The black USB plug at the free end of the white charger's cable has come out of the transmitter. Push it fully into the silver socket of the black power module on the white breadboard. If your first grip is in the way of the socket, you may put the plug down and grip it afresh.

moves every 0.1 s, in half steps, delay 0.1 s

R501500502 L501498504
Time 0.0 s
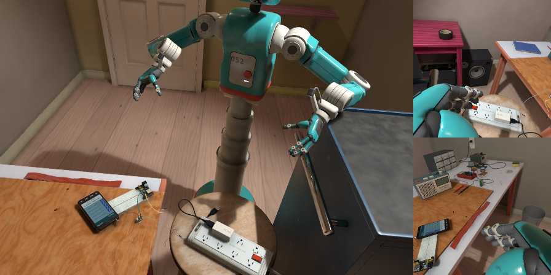C539 R462609434518562424402521495063t510492581i514569582m503570583r492570580l481569568e461602509 L561607388418557508493476597063t510508581i514431582m503430583r492430580l481431568e620597445

hold
Rr500493501l500499501
R499498504i501500500m501500500r500472496l501484505
Ri502500500r501461481l504464497
Rm501500500r502467465l505460478
Rm501500500r502485469l503476470
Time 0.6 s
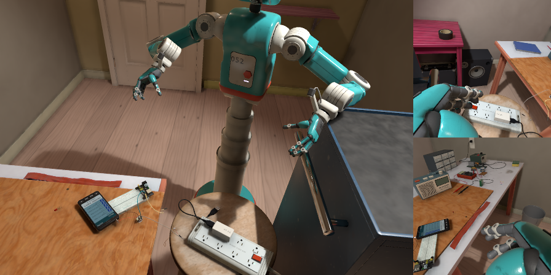C539 R462609434517562424402521495063t510492581i515569582m503570583r492541575l483550572e461602509 L561607388418557508493476597063t510508581i514431582m503430583r492430580l481431568e620597445

hold
Rl500500490
Rl500500496
Rl500500497
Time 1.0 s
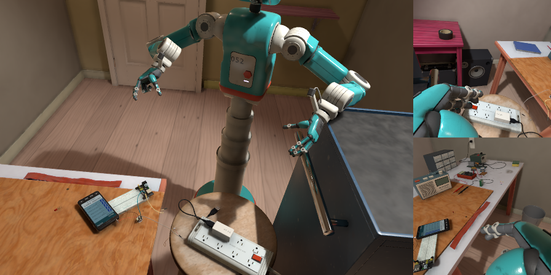C539 R462609434517562424402521495063t510492581i516569582m504570583r494526544l486525542e461602509 L561607388418557508493476597063t510508581i514431582m503430583r492430580l481431568e620597445

Lr500507501l500501501
Li501500500m501500500r500528496l501516505
Li502500500r501541478l504536497
Lm501500500r502533465l505540478
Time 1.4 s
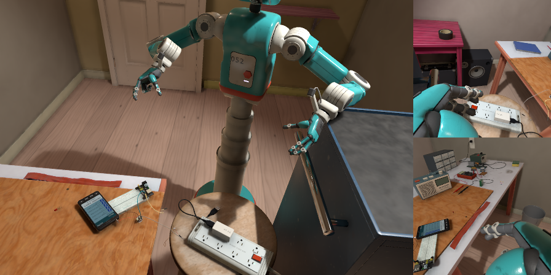C539 R462609434517562424402521495063t510492581i516569582m504570583r494526544l486525539e461602509 L561607388418557508493476597063t510508581i514431582m503430583r492450579l482442572e620597445

Lr501514472l503524470
Ll501506476
Ll500500491
Rt500501500i500499500m500499500 Lt500499500i500501500m500501500r500500497l500499496
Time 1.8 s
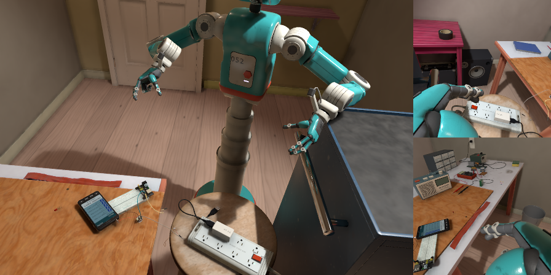C539 R462609434517562424402521495063t510492581i516569582m504570583r494526544l486525539e461602509 L561607388418557508493476597063t510508581i516431582m504430583r493474547l486475542e620597445

R503496495502496499500t500514501i500486501m500488500 L495490506495502497500t500486501i500514501m500512500l500500498
R504490486504490499500t500514501 L486474510490506495500t500486501
R507484475506482500500t500512500i500489500m500488500 L472454517484510490500t500488500i500511500m500512500
R512478463509476502500t500501500i500501500m500499500 L461440522478516488500t500490500i500510500m500512500
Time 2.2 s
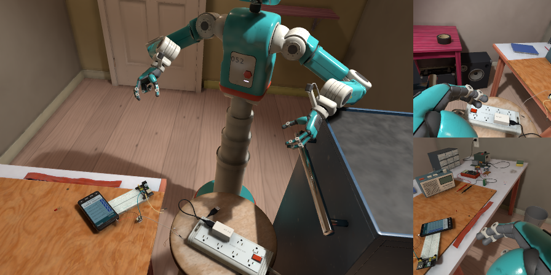C539 R463608432521564426403521490043t510504582i516557583m504559583r494526544l486525539e461602507 L559603389420559507495481598043t510496582i516443583m504441583r493474544l486474539e620596444

R514472456509470502500t501515498i499493499m500491499r500500499l500501499 L457436525473518485500t500494500i500510500m500512500
R516470456509468502500t500504500i500496500m500495500l500501500 L457438525472520483500t500494500i500505500m500505500
R517472459507468502500t501518496i499492499m500491498 L458444527474520483500t500495500i500503500m500504500
R517472459506468505500t499496500i501500500m500500501 L456450528475520485500t500495499i499504499m500503499
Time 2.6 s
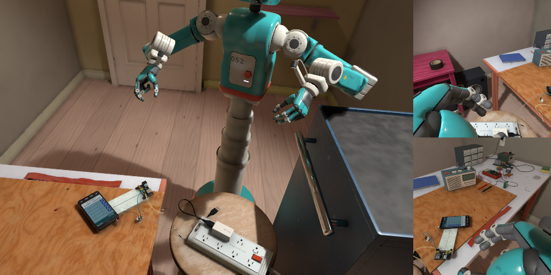C539 R466603422535569437407521471028t510514582i515551583m504551583r494526543l486526539e459601496 L550591393428569505507500600025t510487582i516453583m504452583r493474544l486474539e619589438

R516472462504468505500i500501500m500502501 L456456528473522485500t501483495i499510497m500510497r500500498l500500499
R516472462504468505500 L456460528473522485500t500499500i500500499m501500500r500500499l501500500
R518472463504468505500i500501500m500501500 L459466529475522485500i500497501m500497501
R519474465502468508500 L459470529475522487500r500500501l500500501
